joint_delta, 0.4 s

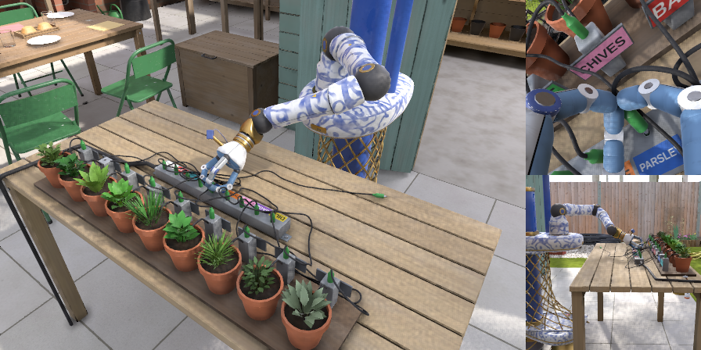R joints -48 87 -65 116 -10 -56 -127, 671 -54 76, 88 -9 -46, -46 -39 -80, 1, tips 0 -5 134, 11 6 133, -6 4 135. Torso joints 565. Base. Camera 1261 596 736, -64 -50 -58, -60 80 -1

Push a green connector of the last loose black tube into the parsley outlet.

R500498498503496498501499t500505497i495497496m508495494 B500500500
